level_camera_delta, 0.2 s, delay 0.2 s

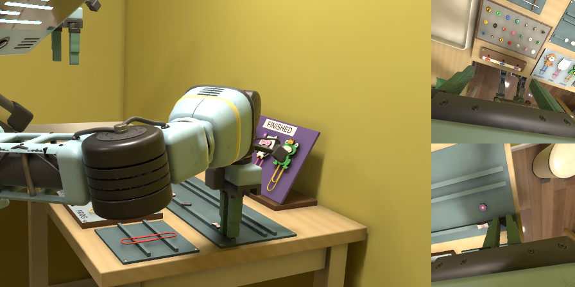R 42 333 897, 1 100 1, 49 0 -87, 13. L -363 82 1339, 0 100 0, 57 0 -82, 110. Base. Camera 346, 1 20 98, 100 -5 0

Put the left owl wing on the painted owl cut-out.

R485485512500500500496 B500500500
